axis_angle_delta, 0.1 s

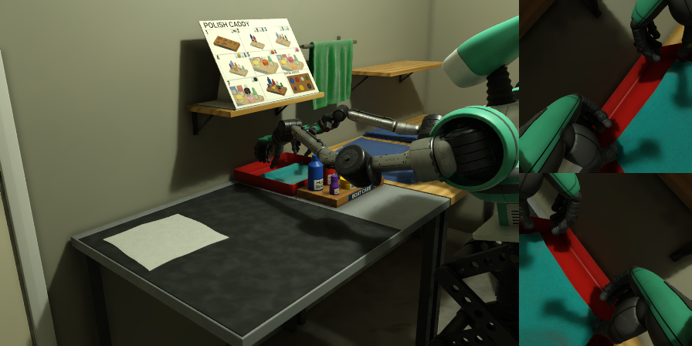R 812 -84 880, 29 1 -96, 89 38 27, 27, tips 15 26 124, 21 68 125, 4 67 125, -13 68 122, -28 70 109. L 813 96 882, 30 0 -96, -88 38 -27, 27, tips 14 -26 124, 21 -68 125, 4 -68 125, -12 -68 122, -28 -70 109. Base. Camera -303 1305 1365, 66 -68 -30, -73 -69 -3

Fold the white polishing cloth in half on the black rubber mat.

right position: -0.2 0.0 0.1; gripper: 2.7; thumb: 0.0 0.0 0.0; index: 0.0 -0.1 0.0; middle: 0.0 0.1 0.0; ring: 0.0 0.0 0.0; little: 0.1 0.0 0.0
left position: -0.2 0.0 0.1; gripper: 2.7; thumb: 0.0 0.0 0.0; index: 0.0 0.0 0.0; middle: 0.0 0.1 0.0; ring: 0.0 0.0 0.0; little: 0.0 -0.1 0.0
base: 0.0 0.0 0.0
